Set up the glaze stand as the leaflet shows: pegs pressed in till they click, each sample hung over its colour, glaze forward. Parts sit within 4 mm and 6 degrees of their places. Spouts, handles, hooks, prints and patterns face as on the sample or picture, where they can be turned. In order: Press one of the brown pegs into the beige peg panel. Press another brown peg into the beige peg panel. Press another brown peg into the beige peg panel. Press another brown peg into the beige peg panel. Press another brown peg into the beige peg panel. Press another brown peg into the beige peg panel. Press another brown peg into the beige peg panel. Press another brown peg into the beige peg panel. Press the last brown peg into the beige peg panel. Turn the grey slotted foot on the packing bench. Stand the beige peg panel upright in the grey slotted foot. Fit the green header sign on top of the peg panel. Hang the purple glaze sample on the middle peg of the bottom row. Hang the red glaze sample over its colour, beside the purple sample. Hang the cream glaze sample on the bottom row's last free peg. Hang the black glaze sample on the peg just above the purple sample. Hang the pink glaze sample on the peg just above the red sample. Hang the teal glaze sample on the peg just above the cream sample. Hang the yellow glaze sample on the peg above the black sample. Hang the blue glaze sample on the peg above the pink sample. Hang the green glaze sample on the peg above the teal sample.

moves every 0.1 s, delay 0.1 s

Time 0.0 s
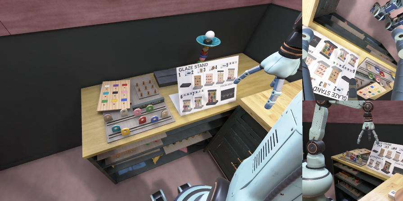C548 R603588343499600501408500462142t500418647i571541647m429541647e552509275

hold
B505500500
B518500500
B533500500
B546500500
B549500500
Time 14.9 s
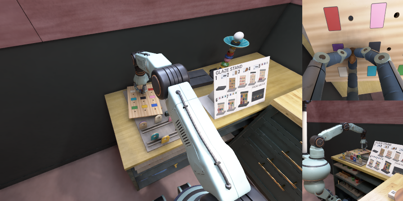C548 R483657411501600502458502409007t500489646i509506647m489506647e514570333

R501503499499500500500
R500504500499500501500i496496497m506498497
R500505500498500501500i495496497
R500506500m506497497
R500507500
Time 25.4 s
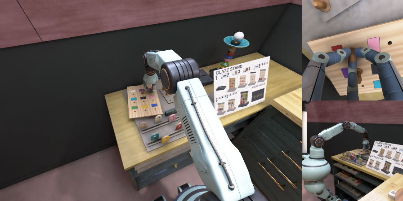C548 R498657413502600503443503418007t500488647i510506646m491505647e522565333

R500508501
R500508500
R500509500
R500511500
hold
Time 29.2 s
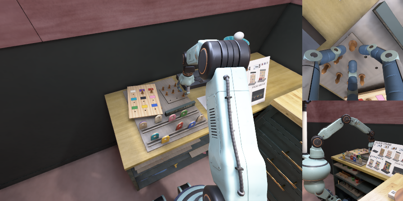C548 R554654408507599507423510437028t500478646i519511647m481511647e546548328

R500506501
R500513502
R500516502
R500515501
R500512501
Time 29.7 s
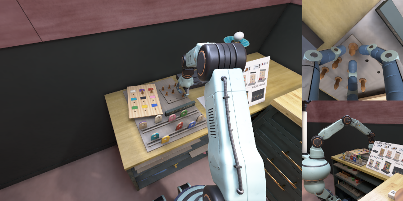C548 R554659408508599507423510437028t500478646i519511647m481511647e546551330

R500510500
R501507500
R501504500
R500502500
hold
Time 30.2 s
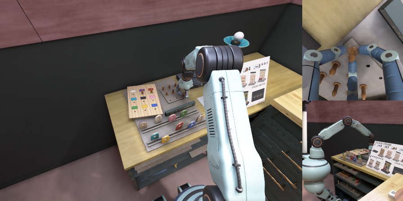C548 R554663409508599507423510437028t500478646i519511647m481511647e547553332

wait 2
Rt500505500i495498500m505497500
hold
Rt500505500i495497500m505497500
Rt500505500i495497500m505497500
Rt500505500i495497500m505497500
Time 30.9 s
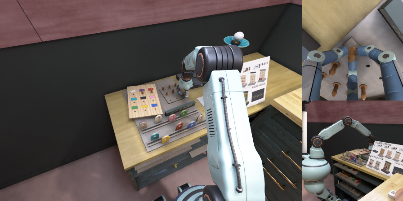C548 R554663408508599507423510437019t500482646i515509647m485509647e546553332

Rt500505500i495497499m505497499
Rt500505500i495497499m505497499
Rt500501500i499499500m505497500
Rt500503499i496498498m504497498
Rt500504497i493496496m506496496
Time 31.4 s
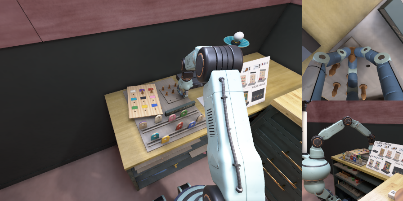C548 R554663409508599507423510437008t500487647i511506647m490506647e546553332

Ri494497496m504497496
Rt500503498i495498497m504498497
Ri496498498
hold
hold
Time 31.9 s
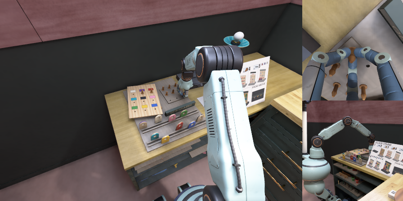C548 R554663408508599507423510437007t500487646i510506646m490505646e546553332

R500498500
R500495500
R500491500
R500488500
R499484500
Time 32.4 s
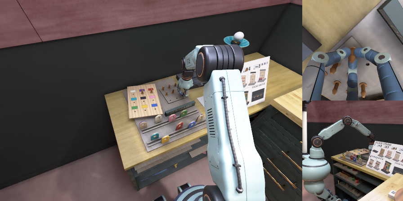C548 R554661408508599507423510437007t500488646i510506646m490506646e546552331

R497481500499500500500i495497498
R484483500
R468486500499501501500t500504498
R454489498498501501500i495497497
R445489496498500502500m505497497
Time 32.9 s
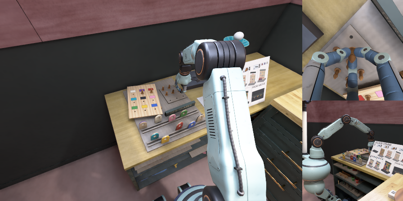C548 R547652408507600506423509437007t500488646i510506647m490506646e543548329

R441489495498499502500
R442488496498497503500
R443487501499492505500
R444486505499488506500
R444490509499485506500
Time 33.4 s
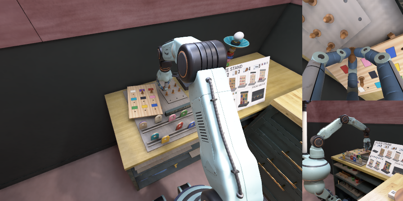C548 R516646407502600503426503432007t500488646i510506646m490506646e531548327

R441494511499483505500
R441500508499484502500
R442505503499486499500
R447508498500488498500
R454509495500491498500
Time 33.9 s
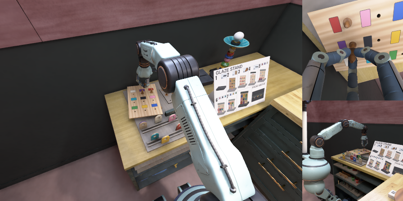C548 R484643410497600500449498414007t500488646i510506646m490506646e517563331

R467510494500494498500
R480512496500496499500
R491513498
R498512500
R500507500
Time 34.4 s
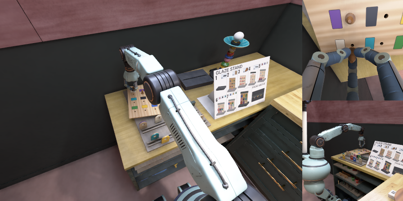C548 R468649408500600500458500409007t500488646i510506646m490506646e508575331

hold
hold
hold
R501505501
R501510501
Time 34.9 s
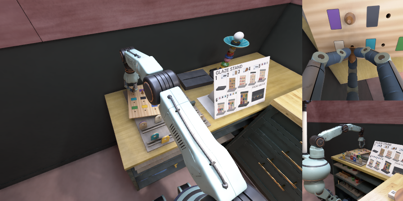C548 R468651408500600500458500409007t500488646i510506646m490506646e508575331

R500510501501500499500
R499508500
R497506499
R497505500
R498504500
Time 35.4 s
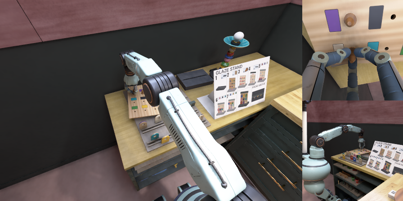C548 R468655408501600501458501409007t500488646i510506646m490506646e507577332

R498503500
R498502500
R499502501
R501503500
R502503498
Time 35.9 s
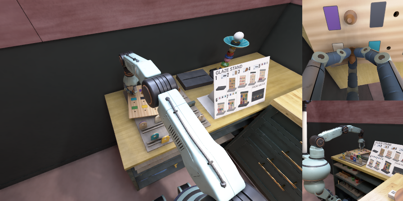C548 R467657408501600501458501409007t500488646i510505646m491506646e506579332

R502503498
R500504500
R500505500499500501500
R500506500
R500507500
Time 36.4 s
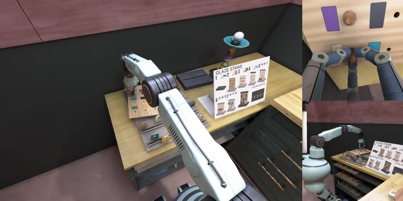C548 R467658408500600501458500409007t500488646i510505646m491505646e507578332

R500508500
R500509500
R500511500
hold
R501511500
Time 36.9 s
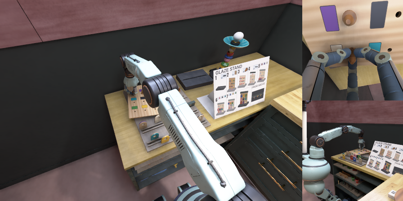C548 R467659408499600501458500409006t500488646i510505645m491505645e507579333

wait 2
R500508500t500502499i497499499m503499499
R500504500t500501500i499500500m501500500
R500502500t500498500i502501500m498501500
R500501500t500496500i504502500m496502500
R501500500t500491500i508504500m492505500
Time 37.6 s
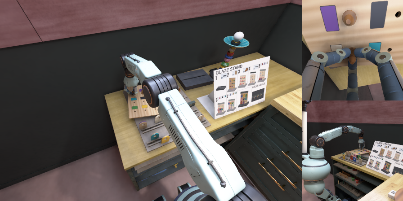C548 R467659408499600500458500409009t500487646i511506646m489506646e507579332

Rt500491501i508505501m492505501
R500498501t500495501
R500498500i503502501
R500496500
R500492500
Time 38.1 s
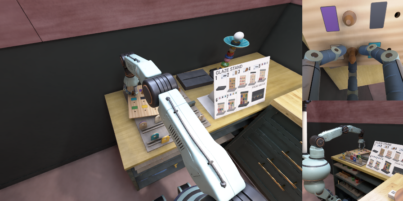C548 R467658407500600500458500409027t500478647i519511646m481511646e507579332

R500486500
R500481500
R500478500
R501477501
R510481504500501500500
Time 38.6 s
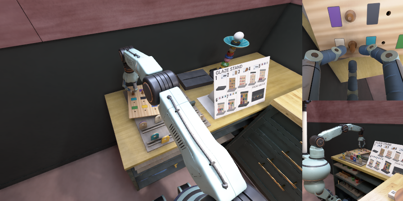C548 R467649408499600500458500409028t500478647i519511647m481511646e507576331

R522487507500503499500
R540495511501506499500
R554502512503508498500
R561505509503508498500
R562506505503508498500
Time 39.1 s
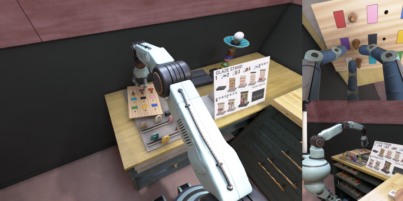C548 R487645413502600503450503414028t500478647i519511647m481511646e515567332

R564507500503509498500
R563507495502509498500
R555506492502507498500
R546507491502506498500
R528512494
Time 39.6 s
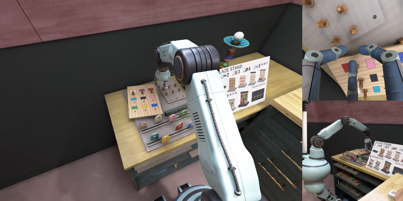C548 R519649411505600507438509422028t500478647i519511647m481511646e530553329

R513516497500502499500
R503511500
hold
R500500500
hold
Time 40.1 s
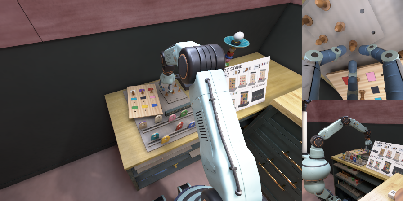C548 R525653410506600507435510424028t500478647i519511647m481511646e533552329

R500501500
R500507501
R500513501
R500515501
R500514501
R500513500
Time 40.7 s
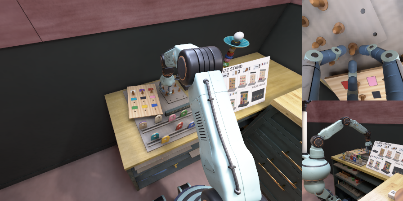C548 R525658411506600507435510424028t500478647i519511647m481511646e533554331

R500511500
R500507501
R500504501
R500502500
hold
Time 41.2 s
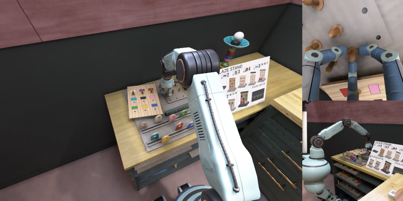C548 R525663411506600507435510424028t500478647i519511647m481511646e533557332

hold
Rt500505500i496498500m504498500
hold
Rt500505500i496498500m504498500
Rt500505500i496497500m504498500
Rt500505500i496497500m504498500
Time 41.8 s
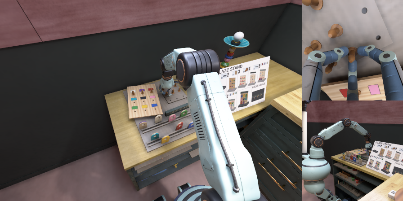C548 R525663411506600507435510424019t500483647i516509647m484509646e533557332

Rt500505500i496497500m504498500
Rt500505500i495498500m504497500
Rt500500499i495498500m504497500
Rt500499500i499500500m504497500
Rt500504498i496498498m503498498
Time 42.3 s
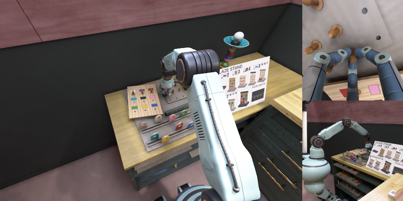C548 R525663411506600507435510424009t500488647i511506647m489506647e533557332

Rt500508497i494497496m505498496
Rt500507498i495497497m504499497
Rt500505498
Ri495496497m505497498
hold
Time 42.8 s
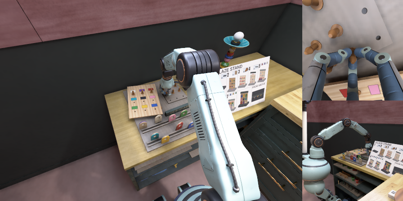C548 R525663411506600507435510424007t500490647i510506647m490506646e533557332

hold
R500498500
R500495500
R500491499
R500488499m505497497
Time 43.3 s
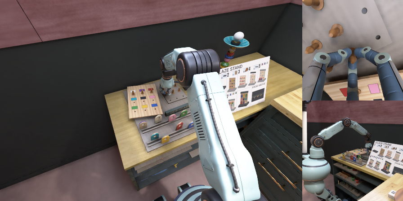C548 R525662411506600507435510424007t500489647i510506647m490506647e533557332

R500485500
R498483500
R490483494499499501500i495495497
R480483487498497502500
R470484480497496502500
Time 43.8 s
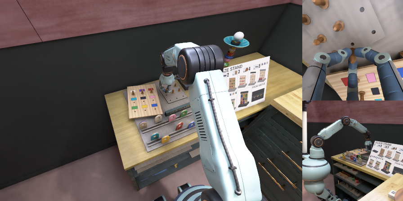C548 R523654410506600507436509424007t500489647i510506647m490506646e532552329

R464486474496495503500
R465490474496495503500
R471493477496496503500
R481499484
R488506490498499501500
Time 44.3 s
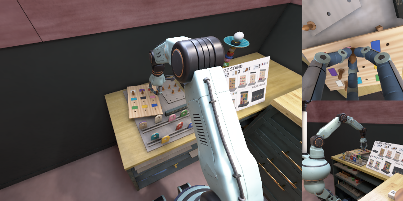C548 R506647397501600501442502418007t500489647i510506647m490506646e527544323

R494510496499499501500
R498510499
R500506500
hold
hold
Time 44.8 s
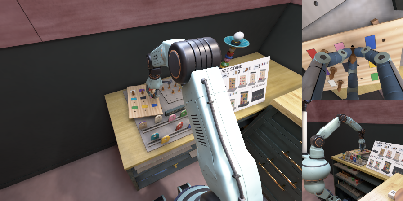C548 R503651394499600500443500418007t500489647i510506647m490506646e525545323

hold
R501506500
R501512500501500499500
R500511501
R498508501
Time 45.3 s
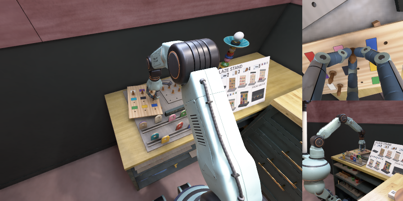C548 R503654394500600500443501418007t500489647i510506647m490506646e525546324

R497506500500500499500
R497505500
R497504500
R498504500
R499504501
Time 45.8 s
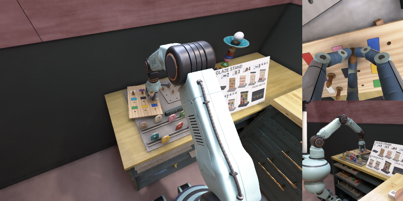C548 R502657395501600501443501418007t500489647i510505647m490506646e523548325

hold
R501502499
R502503498
R501504499500500501500
R500506500499500502500
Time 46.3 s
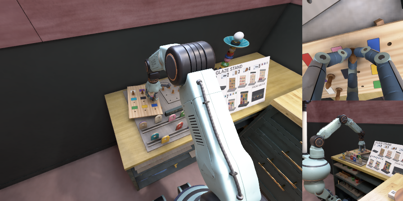C548 R502658394501600501443501418007t500489647i510505647m490506646e523548325

R500508500
R500508500
R500510500
R500512500
Rt500505498i494497498
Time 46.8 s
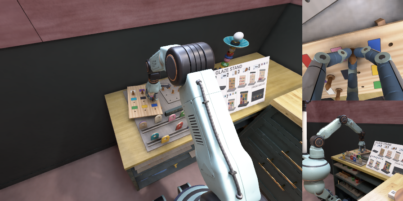C548 R502659395499600500443500418007t500489646i510505646m490506646e524549326

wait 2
R500508499t500502499i497498499m503499499
R500505499t500499500i500499500m501500500
R500503500t500498500i502501500m498501500
R500501500t500496500i504502500m496502500
Rt500490500i509506501m491505501
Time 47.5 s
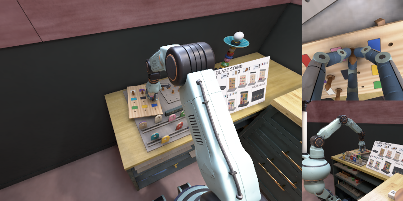C548 R502659395499600500443500418008t500488647i511505646m490506645e524549325

R500500500t500490500i510506501m491505501
R500498500t500494500i505504501m495503501
hold
R500496500
R500492500
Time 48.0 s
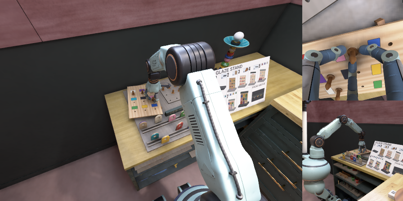C548 R502658395499600500443500418028t500478647i519511646m481511647e524549325

R500486500
R500482500
R500478500
R502477501
R508480505500501499500
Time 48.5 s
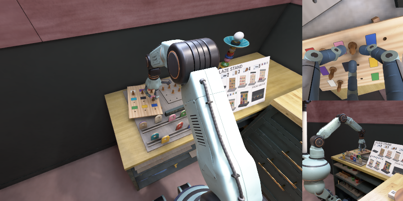C548 R502650395499600500443500418028t500478647i519511647m481511647e525545323

R517486512501503499500
R530496522502505498500
R542504529503506498500
R550509531503507497500
R551509528504507497500
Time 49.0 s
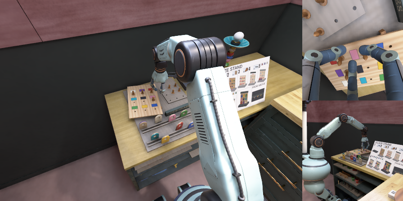C548 R514645403502600503438503422028t500478647i519511647m481511647e530546325

R546509523504506497500
R537510517503505498500
R522514510
R510516505501502499500
R503510501
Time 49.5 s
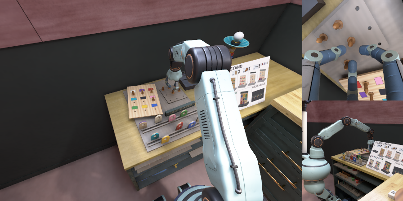C548 R536651415506600507431509428028t500478647i519511647m481511647e538554331

hold
R500500500
hold
R500502500
R499507501
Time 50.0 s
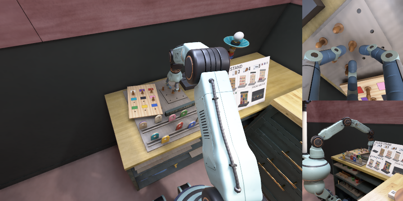C548 R537654415507599507430510429028t500478647i519511647m481511647e539555332

R499512502
R500515503
R500515502
R500513501
R501510500
